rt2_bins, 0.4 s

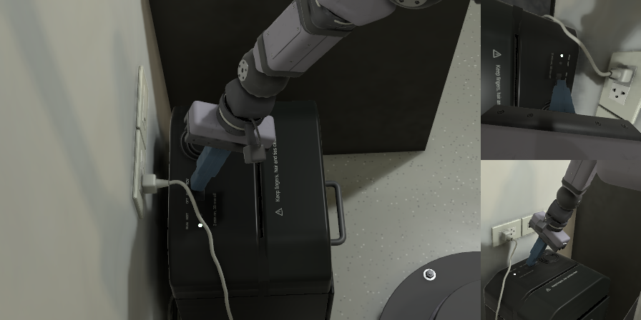R 250 526 509, -5 42 -91, 12 90 41, 0. Camera -402 517 1642, 51 -5 -86, -16 -99 -4

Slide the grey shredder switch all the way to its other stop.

0 122 121 145 128 128 128 255
